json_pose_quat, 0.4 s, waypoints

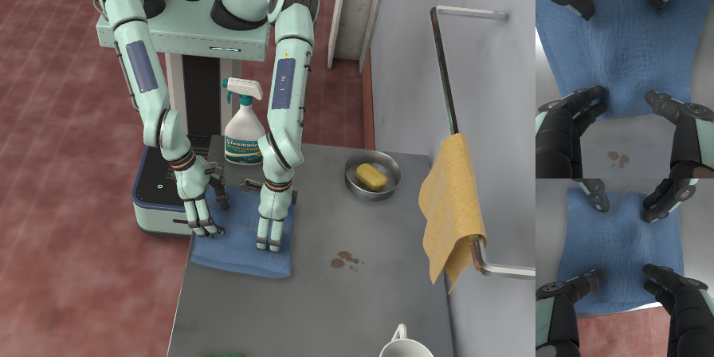R 756 192 911, 15 44 -89, 98 -16 8, 64, tips 0 -45 177, 15 39 178, -15 45 178. L 777 327 908, 1 0 -100, -99 12 -1, 64, tips 0 45 176, 15 -42 178, -15 -42 178. Camera 1562 323 2033, -64 -2 -77, -8 100 5
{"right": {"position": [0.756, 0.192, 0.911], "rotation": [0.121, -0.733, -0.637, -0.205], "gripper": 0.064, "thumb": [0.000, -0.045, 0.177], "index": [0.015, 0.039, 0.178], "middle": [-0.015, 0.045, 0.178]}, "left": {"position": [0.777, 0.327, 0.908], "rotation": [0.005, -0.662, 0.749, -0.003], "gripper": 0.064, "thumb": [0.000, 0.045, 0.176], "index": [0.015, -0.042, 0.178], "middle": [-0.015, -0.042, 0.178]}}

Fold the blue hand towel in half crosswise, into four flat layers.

{"right": {"position": [0.756, 0.192, 0.904], "rotation": [0.122, -0.734, -0.637, -0.201], "gripper": 0.042, "thumb": [0.000, -0.039, 0.177], "index": [0.015, 0.031, 0.178], "middle": [-0.015, 0.040, 0.178]}, "left": {"position": [0.776, 0.328, 0.902], "rotation": [0.004, -0.662, 0.749, -0.002], "gripper": 0.043, "thumb": [0.000, 0.038, 0.176], "index": [0.015, -0.036, 0.178], "middle": [-0.015, -0.036, 0.178]}}
